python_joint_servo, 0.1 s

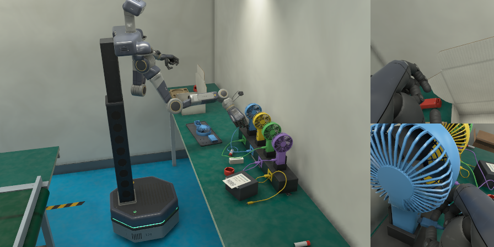R joints 29 37 -37 60 -25 -71 105, 629 -417 124, 43 -10 -90, 3 -99 12, 2, tips 17 35 107, 19 58 108, 6 46 62, -10 43 56, -22 41 51. L joints 10 -3 51 137 48 -89 -15, 351 349 305, 44 -16 -88, -87 -34 -36, 17, tips 17 -25 106, 17 -70 108, 6 -44 74, -10 -41 66, -21 -39 60. Torso joints 694. Base. Camera -84 -2174 1051, 17 89 -43, 98 -21 -4
right.servo_j([0.506, 0.652, -0.639, 1.039, -0.444, -1.235, 1.840])
right.gripper.move(0.002)
right.move_thumb(0.017, 0.035, 0.107)
right.move_index(0.019, 0.058, 0.108)
right.move_middle(0.006, 0.046, 0.062)
right.move_ring(-0.010, 0.043, 0.056)
right.move_little(-0.022, 0.041, 0.051)
left.servo_j([0.180, -0.056, 0.892, 2.396, 0.845, -1.553, -0.265])
left.gripper.move(0.017)
left.move_thumb(0.017, -0.025, 0.106)
left.move_index(0.017, -0.070, 0.108)
left.move_middle(0.006, -0.044, 0.074)
left.move_ring(-0.010, -0.041, 0.066)
left.move_little(-0.021, -0.039, 0.060)
torso.move(0.694)
base.move(0.000, 0.000, 0.000)

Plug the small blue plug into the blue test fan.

right.servo_j([0.468, 0.682, -0.627, 0.990, -0.452, -1.267, 1.892])
right.gripper.move(0.000)
right.move_thumb(0.021, 0.059, 0.090)
right.move_index(0.023, 0.036, 0.093)
right.move_middle(0.006, 0.045, 0.063)
right.move_ring(-0.010, 0.043, 0.055)
right.move_little(-0.021, 0.041, 0.051)
left.servo_j([0.178, -0.054, 0.890, 2.395, 0.840, -1.552, -0.264])
left.move_ring(-0.010, -0.040, 0.066)
